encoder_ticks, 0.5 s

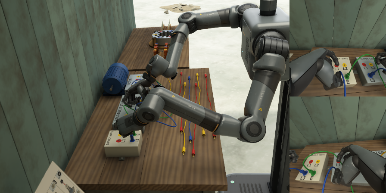R joints 81 33 -94 94 37 -40 138, 616 152 115, -1 68 -73, 96 -20 -19, 11, tips 17 27 107, 26 65 108, 6 44 75, -13 41 67. L joints 14 36 7 102 57 -75 37, 611 319 121, 3 -64 -76, -97 -21 14, 10, tips 17 -28 108, 26 -64 109, 6 -44 75, -13 -40 67. Torso joints 651. Base. Camera 358 1354 814, 15 -87 -47, -99 -12 -10
2969,2422,978,3115,2472,1590,3614,11,17,27,107,26,65,108,6,44,75,-13,41,67,2207,2459,2128,3210,2700,1193,2468,10,17,-28,108,26,-64,109,6,-44,75,-13,-40,67,651,0,0,2048

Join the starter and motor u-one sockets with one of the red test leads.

3029,2494,997,3190,2559,1570,3574,11,17,27,107,25,65,109,6,44,75,-13,40,66,2240,2495,2165,3208,2739,1139,2476,10,17,-27,108,25,-65,109,6,-44,75,-13,-40,67,649,0,0,2048
